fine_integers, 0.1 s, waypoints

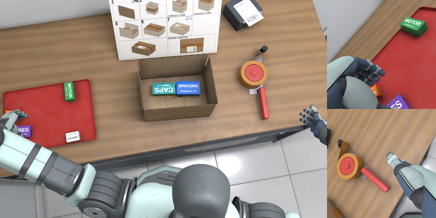R 437 -332 222, 31 88 -36, 43 -46 -77, 24, tips 46 87 62, 22 120 82, 4 127 89, -15 121 82. L 243 607 102, -3 -16 -99, -96 -25 7, 60, tips 12 -3 105, 18 -76 105, 3 -76 105, -10 -77 102. Base. Camera 110 62 1222, 25 4 -97, 18 -98 1
43742,-33161,22196,-19707,-2606,-6143,2371,4646,8722,6224,2225,12045,8159,368,12661,8867,-1466,12146,8175,24286,60738,10212,23763,-18197,1077,6047,1228,-320,10471,1807,-7621,10517,304,-7633,10514,-1003,-7678,10214,0,0,0

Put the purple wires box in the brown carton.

43742,-33161,22196,-19708,-2602,-6137,2431,4679,8756,6244,2261,11975,8231,368,12900,8532,-1459,12148,8171,21594,65319,7812,23870,-18143,1355,6086,1241,-355,10468,1804,-7639,10515,300,-7651,10516,-1000,-7696,10213,23,-6,-3
